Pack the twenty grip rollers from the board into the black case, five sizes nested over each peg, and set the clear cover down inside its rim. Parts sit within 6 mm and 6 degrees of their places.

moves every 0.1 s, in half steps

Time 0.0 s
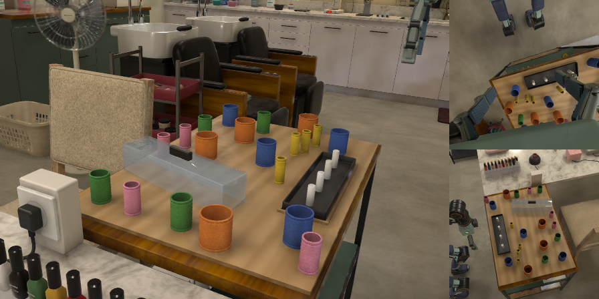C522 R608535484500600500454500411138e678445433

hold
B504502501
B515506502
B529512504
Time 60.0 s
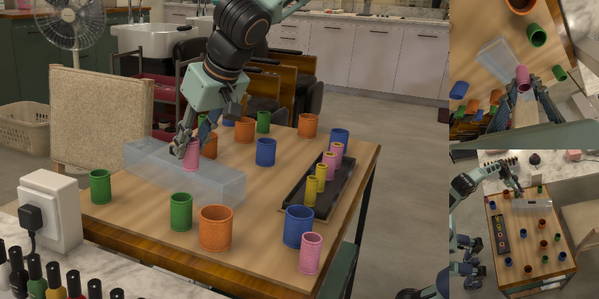C522 R494574441471589536421499439030e585474450

R606496532498530497500
R604498533500530496500
R604500533501530497500e548462500
R606502532501530497500
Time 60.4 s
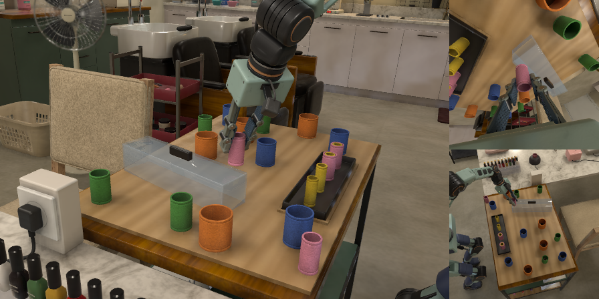C522 R517574448479589541410499457030e597464450

R606502532499530498500
R606500532499530498500
R606500532499530498500
R605500530501528497500
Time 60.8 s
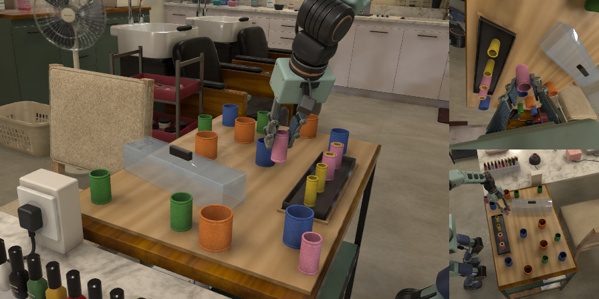C522 R539574455488589544403499477030e610455447

R602502530501524497500
R595504529499522498500e552476487
R581504525499518498500e544482489
R560506517499512498500
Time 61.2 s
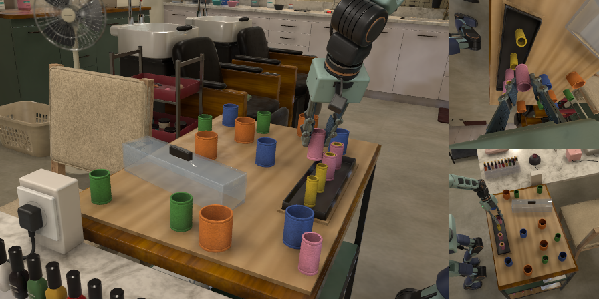C522 R558574461495589545400499491030e621449443

R538510511501508497500
R517512506
R505512502
hold
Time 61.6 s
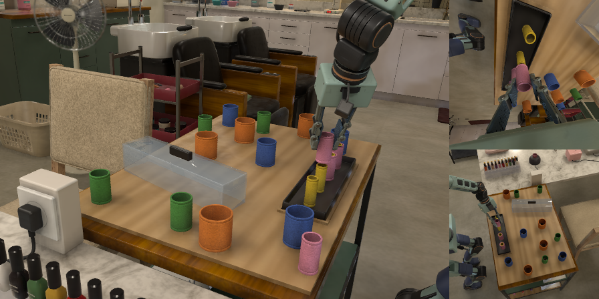C522 R562576461497589545400501493030e622449443

R499502498
hold
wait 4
R498504501498500501500
R498508501
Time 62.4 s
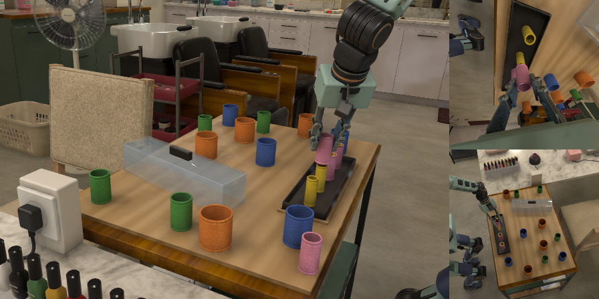C522 R561577461497589545400500493030e622449443

R500510500
R499510498
R500512500
R500516500
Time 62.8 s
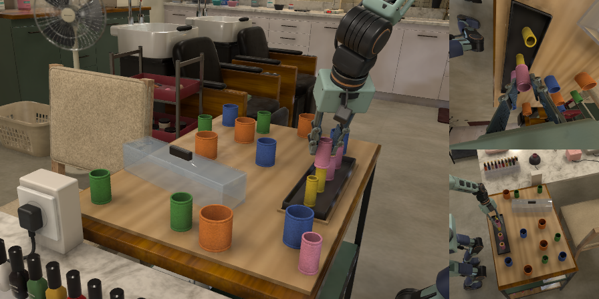C522 R561580461497589545400500493030e620450444

R500526500
R500536500
R500544500
R500546500
